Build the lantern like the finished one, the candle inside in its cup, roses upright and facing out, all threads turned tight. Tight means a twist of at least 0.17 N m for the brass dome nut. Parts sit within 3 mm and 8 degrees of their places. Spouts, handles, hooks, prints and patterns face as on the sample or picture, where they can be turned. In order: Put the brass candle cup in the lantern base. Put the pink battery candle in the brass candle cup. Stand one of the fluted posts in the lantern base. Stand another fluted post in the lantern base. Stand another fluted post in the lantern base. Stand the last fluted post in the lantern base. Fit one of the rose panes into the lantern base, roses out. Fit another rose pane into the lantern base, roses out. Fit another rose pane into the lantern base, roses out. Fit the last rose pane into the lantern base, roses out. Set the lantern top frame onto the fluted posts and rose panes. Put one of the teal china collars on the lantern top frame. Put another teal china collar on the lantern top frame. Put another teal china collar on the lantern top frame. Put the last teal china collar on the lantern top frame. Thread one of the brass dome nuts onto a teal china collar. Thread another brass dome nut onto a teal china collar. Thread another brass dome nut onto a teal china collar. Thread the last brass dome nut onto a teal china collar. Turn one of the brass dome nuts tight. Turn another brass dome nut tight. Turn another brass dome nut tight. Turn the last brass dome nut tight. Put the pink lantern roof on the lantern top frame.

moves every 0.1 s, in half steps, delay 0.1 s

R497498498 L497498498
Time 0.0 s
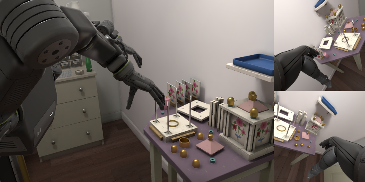C522 R499578414500600500600500501081t513490603i518589604m503590605r489590602l476588586e459510343 L484578522500600500400500499081t513510603i518411604m503410605r489410602l476412586e388533539

R497496498 L497496498
R498488499e502490501 L498486499e502490501
R498476499e502478501 L498474499e502476501
R498462499e502462501 L499462497e502462501
R498450496e500452500 L498450496e502454501
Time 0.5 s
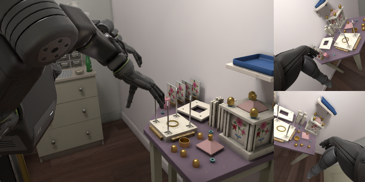C522 R499576414500600500600500501081t513490603i518589604m503590605r489590602l476588586e459508343 L484576522500600500400500499081t513510603i518411604m503410605r489410602l476412586e388532538

R498438496e498446499 L498438496e502448501
R498434496e497444498 L497432498e502446501
R498438499e498444499 L498436499e502446501
R498442499e500446500 L498442499e502446501
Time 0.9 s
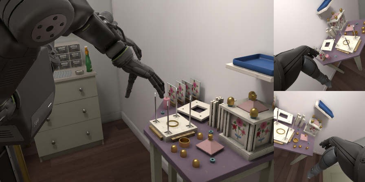C522 R499567414500600500600500501081t513490603i518589604m503590605r489590602l476588586e458500343 L484567522500600500400500499081t513510603i518411604m503410605r489410602l476412586e388524539

R498444499e502446501 L498444499e502446501
R498444499e502446501 L497444498e500446500
R497446498e502446501 L497446498e500446500
R497446498e502446501 L497444498e502446501
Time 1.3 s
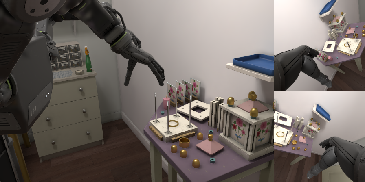C522 R499558414500600500600500501081t513490603i518589604m503590605r489590602l476588586e458491343 L485557522500600500400500499081t513510603i518411604m503410605r489410602l476412586e388515539

R497444498e502446501 L498444496e502446501
R498444496e500446500 L499442497e502446501
R499444497e500446500 L499444497e502446501
R499446497e500446500 L498444499e502446501
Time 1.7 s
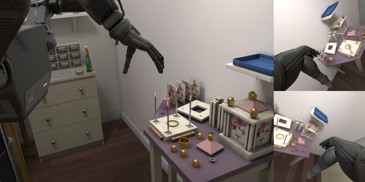C522 R499548414500600500600500501081t513490603i518589604m503590605r489590602l476588586e458481343 L484548522500600500400500499081t513510603i518411604m503410605r489410602l476412586e388505538

R497446498e502446501 L497446498e500446500
R497446498e502446501 L497446498e500446500
R497444498e502446501 L497444498e502446501
R497444498e502446501 L497444498e502446501
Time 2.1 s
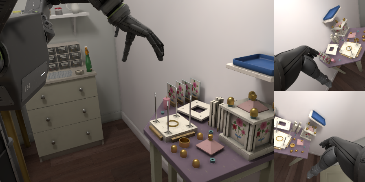C522 R499539414500600500600500501081t513490603i518589604m503590605r489590602l476588586e458472343 L485539522500600500400500499081t513510603i518411604m503410605r489410602l476412586e388496538

R497446498e502446501 L497444498e502446501
R499452497e503448502 L498450496e502446501
R499462497e505454503 L498462496e502452501
R498476496e503468502 L497476498e502468501
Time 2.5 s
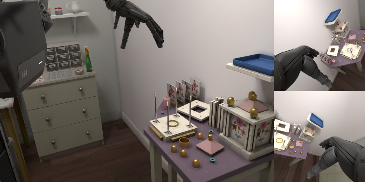C522 R499531414500600500600500501081t513490603i518589604m503590605r489590602l476588586e459463343 L484530522500600500400500499081t513510603i518411604m503410605r489410602l476412586e388487538

R497488498
hold
hold
L499496497
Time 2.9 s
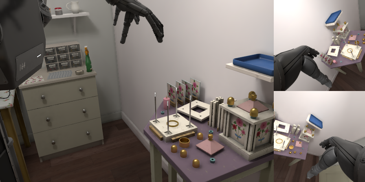C522 R499528414500600500600500501081t513490603i518589604m503590605r489590602l476588586e459459343 L484528522500600500400500499081t513510603i518411604m503410605r489410602l476412586e388483539

hold
hold
hold
B503505499
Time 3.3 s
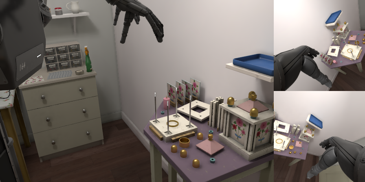C522 R499528414500600500600500501081t513490603i518589604m503590605r489590602l476588586e459459343 L485527522500600500400500499081t513510603i518411604m503410605r489410602l476412586e388483539

B509515497
L499500502 B515526495
B520535494
B524543493
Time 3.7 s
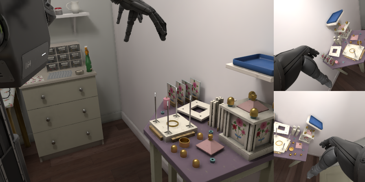C522 R503528419500600501600500500081t513490603i518589604m503590605r489590602l476588586e462459349 L489527527500600500400500500081t513510603i518411604m503410605r489410602l476412586e393483545

B528548491
B530552490
B531554490
B531553491
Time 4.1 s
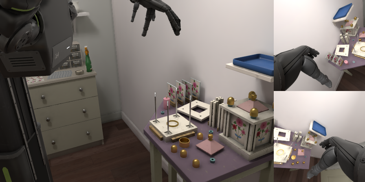C522 R516528440500600500600500497081t513490603i518589604m503590605r489590602l476588586e472459368 L506528548500600500400500503081t513510603i518411604m503410605r489410602l476412586e408483565

B529550491
B526545492
B522539493
B518531494
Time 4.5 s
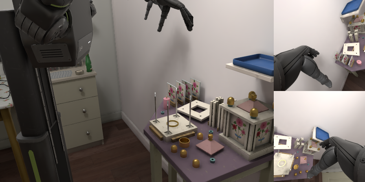C522 R529528459500600500600500495081t513490603i518589604m503590605r489590602l476588586e483459387 L522528567500600500400500505081t513510603i518411604m503410605r489410602l476412586e424483587

B512521496
B506510498
hold
hold
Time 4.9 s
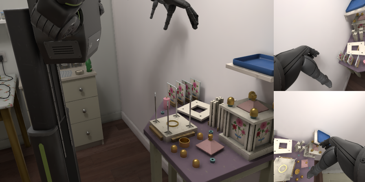C522 R534528465500600500600500494081t513490603i518589604m503590605r489590602l476588586e488459396 L527528573500600500400500506081t513510603i518411604m503410605r489410602l476412586e432483596

hold
hold
hold
hold
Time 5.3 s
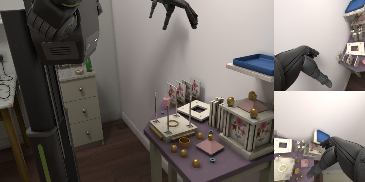C522 R533528464500600500600500493081t513490603i518589604m503590605r489590602l476588586e488459396 L527527572500600500400500506081t513510603i518411604m503410605r489410602l476412586e432483596

hold
hold
hold
hold
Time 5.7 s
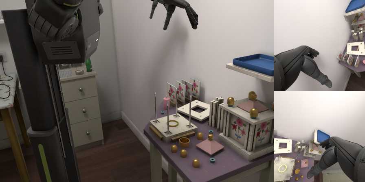C522 R533528464500600500600500494081t513490603i518589604m503590605r489590602l476588586e488459396 L527527573500600500400500506081t513510603i518411604m503410605r489410602l476412586e432483596

hold
hold
hold
Ri501500500r500491501l500498501
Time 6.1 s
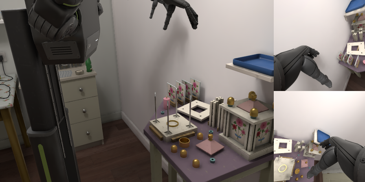C522 R533528464500600500600500494081t513490603i518589604m503590605r489590602l476588586e488459396 L527527573500600500400500506081t513510603i518411604m503410605r489410602l476412586e432483596

Rm501500500r500464495l502480506
Ri502500500m502500500r502447473l505455497
Rr502457456l506449473
Rl503468461
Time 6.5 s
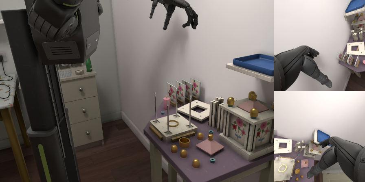C522 R533528464500600500600500493081t513490603i519589604m505590605r490542587l479553589e488459396 L527527572500600500400500506081t513510603i518411604m503410605r489410602l476412586e432483596

Rl502490471
Rl500500486
Ri500499500r500501496
R496508495t500506501i500491501m500494500r500501496
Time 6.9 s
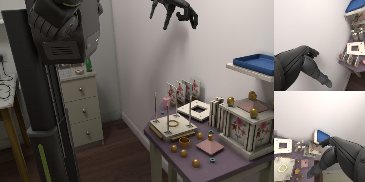C522 R533528464500600500600500494081t513489603i520589604m505590605r491533559l482532552e488459396 L527527572500600500400500506081t513510603i518411604m503410605r489410602l476412586e432483596

R497522493500498500500t500511501i500486501m500488500
R499550487500494500500t500511501i500487501m500488500
R500582481500492500500t500511500i500495500m500489500
R499610476500488500500t500505500i500497500m500495500e537546491
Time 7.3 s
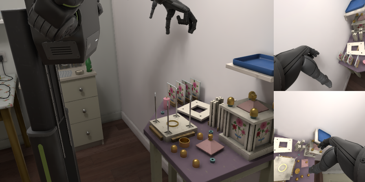C522 R533533463500600500600500495063t513500605i520575606m505578605r491534556l482532551e489461396 L527527572500600500400500506081t513510603i518411604m503410605r489410602l476412586e432483596

R499628473500488500500t500502500i500501500m500499500e545558494
R497636472500486500500t500508500i500496500m500496500r500500499l501501499e548568493
R497638472501486498500t500502500i500499500m500498500r501500500e549578491
R497638472501486498500t500507500i500497500m500496500r500500499e550602478
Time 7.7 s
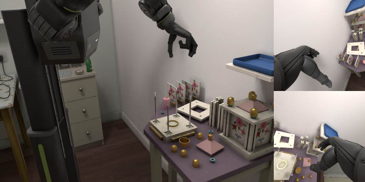C522 R534554459500600499600500503053t513507605i520572606m505573605r491534555l482533550e496470394 L527527572500600500400500506081t513510603i518411604m503410605r489410602l476412586e432483596

R497638472503484499500t500498500i500501500m500501500r500500501e545630460
R498640470502486501500m500501500e536648452
R499640468500486500500e521662447
R501640469501486498500e506660451
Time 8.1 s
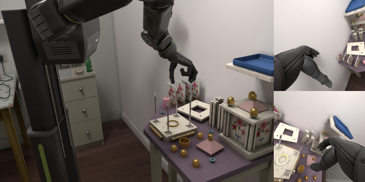C522 R534577455499600500599501511053t513507605i520573606m505572605r492534556l482533550e504489389 L527527572500600500400500506081t513510603i518411604m503410605r489410602l476412586e432483596

R499640468499486497500e493646460 Le502502501
R498640470501486498500e485634468
R501640469501486498500e478626476
R500636471500486500500e470622480
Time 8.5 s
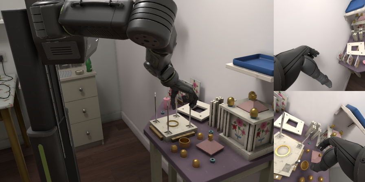C522 R534601450499600500598500519054t513506605i520573606m505573605r492534556l482533550e504513382 L527527572500600500400500506081t513510603i518411604m503410605r489410602l476412586e432483596

R501632469500488500500e472604489
R500612474499490497500
R500584481499494497500
R499552490
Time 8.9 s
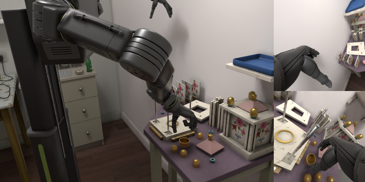C522 R535622446500600500597500526054t513506605i520573606m505573605r492534556l482533550e500531380 L527527572500600500400500506081t513510603i518411604m503410605r489410602l476412586e432483596

hold
hold
hold
hold
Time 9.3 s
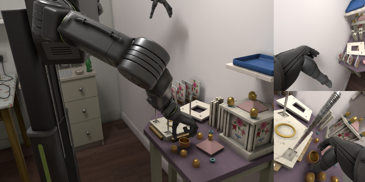C522 R535627445500600500596500527054t513506605i520573606m505573605r492534556l482533550e499536381 L527527572500600500400500506081t513510603i518411604m503410605r489410602l476412586e432483596

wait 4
R498504496
R498514496
R499524497
R500532500
R500530500
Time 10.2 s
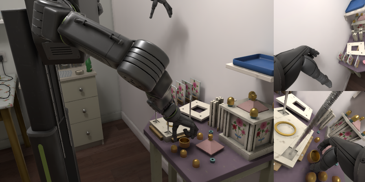C522 R535629445500600500596500527054t513506605i520573606m505573605r492534556l482533550e499537381 L527527572500600500400500506081t513510603i518411604m503410605r489410602l476412586e432483596

R498526499
hold
hold
hold
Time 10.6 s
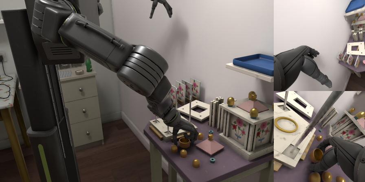C522 R535633445500600500596500527054t513506605i520573606m505573605r492534556l482533550e498541383 L527527572500600500400500506081t513510603i518411604m503410605r489410602l476412586e432483596

R498500499t500503500i500498500m500497500
Rt500508500i500493500m500492500
Rt500512500i500489500m500488500
Rt500502500i500496500m500499500
Rt500505499i500498499m500497499r500500499
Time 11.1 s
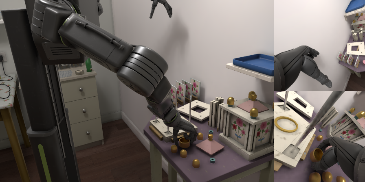C522 R535634445500600500596500527040t513513605i520566606m505565605r492534556l482533550e498541383 L527527572500600500400500506081t513510603i518411604m503410605r489410602l476412586e432483596

Rt501511498i500497499m500495498r500500497l500500498
R498496499t501516497i499493499m500491498
R498484499l500500498
R498466499i499492499m500492498r500500498l500500498e507474493
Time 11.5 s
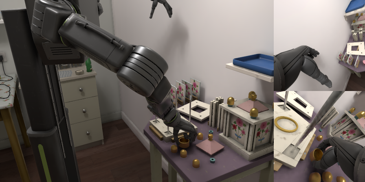C522 R535634445500600500596500527035t513517604i520565605m505564605r492534554l482533548e498541383 L527527572500600500400500506081t513510603i518411604m503410605r489410602l476412586e432483596

R498434499t500514497r500500498e509450482
R498402499r500500498l501500498e511430476
R497378505r500500498e509418472
R494366513e508414477
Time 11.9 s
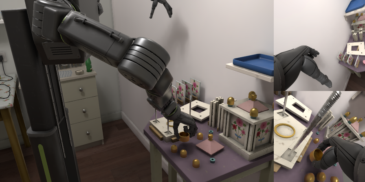C522 R535624446500600500596500527035t513516604i520564605m505563605r492534551l482533546e499534380 L527527572500600500400500506081t513510603i518411604m503410605r489410602l476412586e432483596

R491364528502502501500t501514497r500500498l500500498e513416492
R487368542502504501500e517424507
R482380564500508500500e530436534
R477400586499510502500r500501499l500501499e542452561
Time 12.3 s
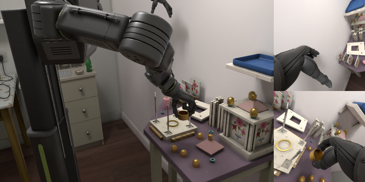C522 R534603449500600501597500526035t513516604i520564605m505563605r492533549l482533544e501521378 L527527572500600500400500506081t513510603i518411604m503410605r489410602l476412586e432483596

R471444606499512502500e551486591
R470492612500514500500e549524611
R472548597500512500500e537558608
R479590575500510500500r499501499l500501499e521580592
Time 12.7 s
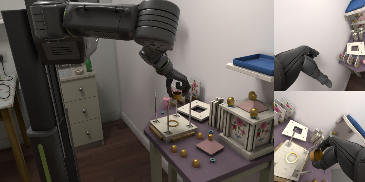C522 R530591465500600500598500519035t513516604i520564605m505563605r492534548l482534543e508517391 L527527572500600500400500506081t513510603i518411604m503410605r489410602l476412586e432483596

R486618543e504588567
R491630521e493588548
R495620504e486578532
R496602499e484566521
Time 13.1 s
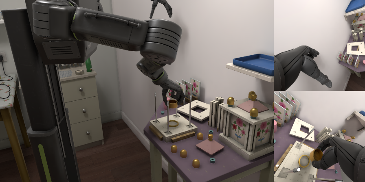C522 R528608475499600500599501514035t513517604i520564605m505563605r491535547l482535542e511530404 L527527572500600500400500506081t513510603i518411604m503410605r489410602l476412586e432483596

R498572496e485552509
R498544496501500498500e486538503
R498522496e489524498
hold
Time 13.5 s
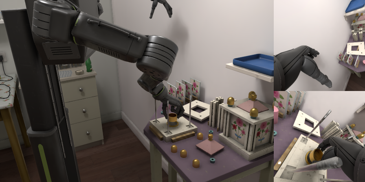C522 R528622476499600500599501515035t513517604i520564605m505563605r491535547l482535542e508540406 L527527572500600500400500506081t513510603i518411604m503410605r489410602l476412586e432483596

hold
hold
hold
R498500499
R499504497503500499500
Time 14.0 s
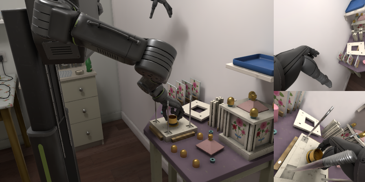C522 R528624475500600500599500515035t513517604i520564605m505563605r491535547l482535542e507541406 L527527572500600500400500506081t513510603i518411604m503410605r489410602l476412586e432483596

R499506497
R499508497
R498510499
R498512499
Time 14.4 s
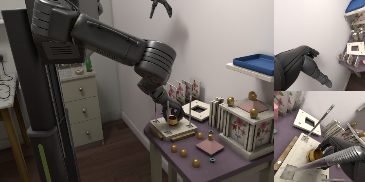C522 R528625475500600501599500515035t513517604i520564605m505563605r491535547l482535542e507542406 L527527572500600500400500506081t513510603i518411604m503410605r489410602l476412586e432483596

R498510499
R497510498
hold
hold
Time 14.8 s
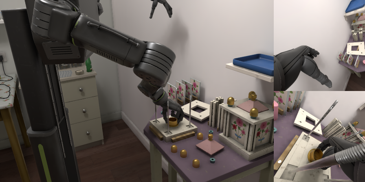C522 R528627475500600501599500515035t513517604i520564605m505563605r491535547l482535542e506544406 L527527572500600500400500506081t513510603i518411604m503410605r489410602l476412586e432483596

R498498499
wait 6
Lr500501500
Li501500500m501500500r500517501l501507503
Li502500500r501544490l503531505
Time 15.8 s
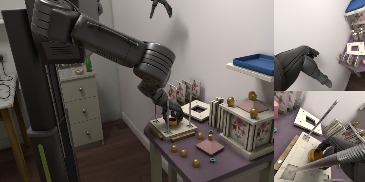C522 R528627475500600501599500515035t513516604i520564605m505563605r491535547l482535542e506544406 L527527572500600500400500506081t513510603i518411604m503410605r489411602l476412586e432483596

Lm502500500r502553464l506551488
Lr502536457l505545464
Ll505522461
Ll501503477
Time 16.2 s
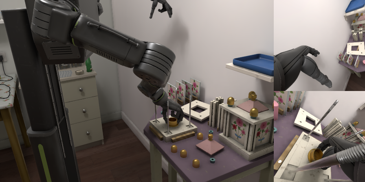C522 R528627475500600501599500515035t513516604i520564605m505563605r491535547l482535542e506544406 L527527572500600500400500506081t513510603i520411604m505410605r491467565l483468565e432483596

Ll500499493
Rt501511498i500495499m500494499r500501499 L498500496t500498501i500505501m500503500r500499496l500500497
Rt500504500i500498500m500498500r500501500 L497506493500506500500t500492501i500511501m500508500
Rt500499500i500501500m500501500r500499500 L497518486500512500500t500489501i500514501m500512500
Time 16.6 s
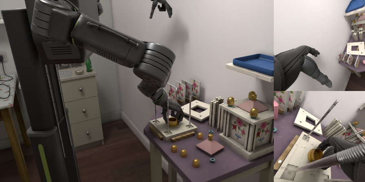C522 R528627475500600501599500515035t513516604i520564605m505563605r491536547l482535542e506544406 L527527572500600500400500506081t513509604i520414605m505412605r492466557l482467551e432483596

R498486496t500499500i500501500m500501500r500499500 L498536477500522500500t500488500i500512500m500512500r500500499
R498468496t500499500i500502500m500502500 L498554467500534500500t500488500i500510500m500512500
R499436497500498500500t500498500i500503500m500502500 L497568460500542500500t500495500i500504500m500505500
R503408499500496500500t500494500i500505500m500505500r500500501l500500501e519440479 L498574456500546500500t500494500i500503500m500505500
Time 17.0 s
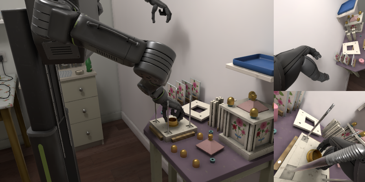C522 R528624475500600501599500515039t512514604i520566605m505565605r491535547l482535542e507543405 L527534569500600500402500520053t513495604i520430606m505427605r492466556l482468550e433486598

R513386499500488500500i500503500r500498502l500499503e520422473 L498578456500548500500t500495500m500501500
R522376500500478500500i500502500r500499505l501498505e520406470 L499580454501548498500t500486499i500506499m500506499r500500498l500499499
R532384499500468500500l500499503e514400464 L497580453501550498500t500498500i500501500m500501500r500500499l500499500
R540396497500460500500r500500503l501498503 L497580453500550500500t500502500i500499500m500501500l500500501
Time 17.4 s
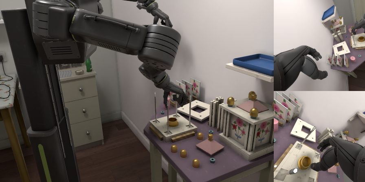C522 R531606475500600501597500523048t512509604i520570605m505570605r492533551l482534546e510532401 L527548562500600500411500546040t513485604i520434605m505432605r492466555l482467549e438492600

R544412491500456500500r500500502l500499502 L497580453500550500500r500500501
R546424477500454500500r500500502l501499502 L497580453500548500500
R544432459500452500500r500500502 L497578453500548500500
R540434443500452500500l500500501 L496578455500548500500
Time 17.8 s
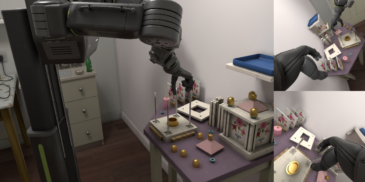C522 R538591473500600501589500546049t512508604i520570605m505570605r492533554l482532549e510517395 L527561554500600500428500570045t513490604i520432605m505431605r492466556l482467550e446500602

R536434423500452500500r500500501l500500501e466406439 L497578453498550499500
R534434408500452500500e459406442 L499580454498550499500
R533434395500454500500e448424433 L499580454500550500500
R531436387500456500500e442468421 L497580453500548500500
